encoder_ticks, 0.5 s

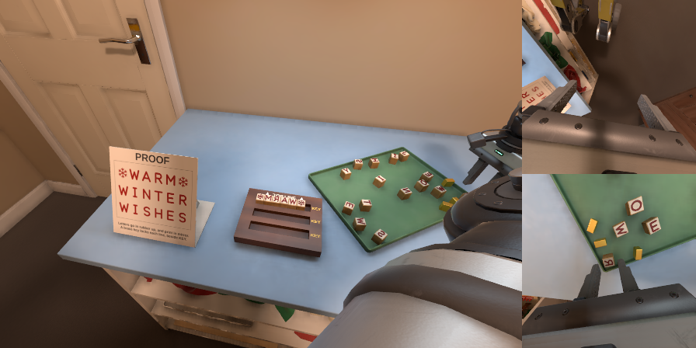R joints 44 115 -93 72 -52 55 -119, 100 -710 64, 0 0 -100, 90 -44 0, 32. L joints -21 132 46 133 -49 76 -118, 283 189 277, 0 0 -100, 0 100 0, 110. Torso joints 355. Base. Head -37 43. Camera 106 -51 474, 58 -44 -68, -61 -79 0
2546,3357,985,2870,1454,2678,692,32,1812,3554,2574,3556,1491,2914,706,110,355,0,0,2048,1622,2537

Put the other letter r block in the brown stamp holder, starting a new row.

2552,3347,973,2852,1461,2677,675,32,1812,3554,2574,3556,1491,2914,706,110,355,0,0,2048,1623,2537
